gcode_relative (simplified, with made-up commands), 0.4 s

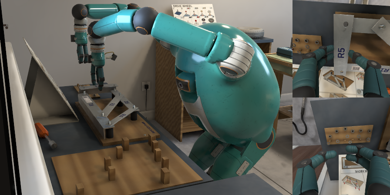R 469 -438 132, 0 0 -100, 2 100 0, 20, tips 0 -19 129, 12 18 130, -12 18 130. L 448 -217 79, -1 -3 -100, 0 100 -3, 33, tips 0 25 145, 12 -24 147, -12 -25 146. Base. Camera 830 1262 504, -36 -88 -30, -93 37 1

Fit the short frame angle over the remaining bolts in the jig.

T1 G91 G1 X0.0 Y0.0 Z0.0 A0.0 B0.0 C0.0 S19.8
T2 G91 G1 X0.6 Y7.1 Z-6.4 A0.0 B0.0 C0.0 S18.0
